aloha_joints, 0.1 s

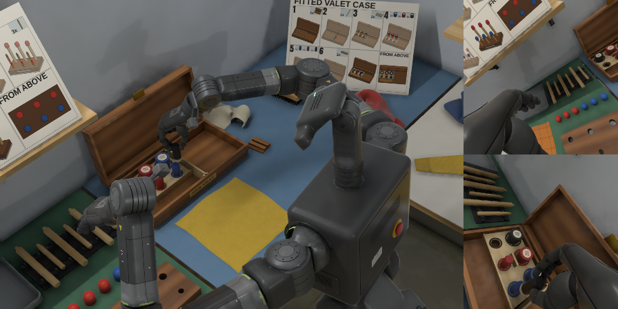R joints 94 29 -82 84 69 -65 32, 610 -66 143, 0 -1 -100, 90 44 0, 17, tips 15 29 124, 24 60 125, 7 61 125, -10 43 56, -22 42 51. L joints 86 71 -23 112 84 -115 32, 381 388 356, 0 0 -100, -100 0 0, 96, tips 15 12 123, 21 -106 124, 4 -106 125, -13 -107 122, -28 -104 102. Torso joints 230. Base. Camera -424 986 1496, 45 -57 -69, -81 -58 -5
[1.504, 1.231, -0.403, 1.958, 1.475, -2.014, 0.557, 1.00, 0.015, 0.012, 0.123, 0.021, -0.106, 0.124, 0.004, -0.106, 0.125, -0.013, -0.107, 0.122, -0.028, -0.104, 0.102, 1.649, 0.499, -1.431, 1.475, 1.204, -1.142, 0.566, 0.17, 0.015, 0.029, 0.124, 0.024, 0.060, 0.125, 0.007, 0.061, 0.125, -0.010, 0.043, 0.056, -0.022, 0.042, 0.051, 0.230, 0.000, 0.000, 0.000]

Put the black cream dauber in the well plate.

[1.504, 1.230, -0.403, 1.959, 1.475, -2.014, 0.558, 1.00, 0.015, 0.012, 0.123, 0.021, -0.106, 0.124, 0.004, -0.106, 0.125, -0.013, -0.107, 0.122, -0.028, -0.104, 0.102, 1.647, 0.394, -1.425, 1.400, 1.193, -1.143, 0.566, 0.02, 0.016, 0.041, 0.121, 0.023, 0.054, 0.123, 0.006, 0.056, 0.123, -0.010, 0.042, 0.056, -0.022, 0.042, 0.051, 0.230, 0.000, 0.000, 0.000]
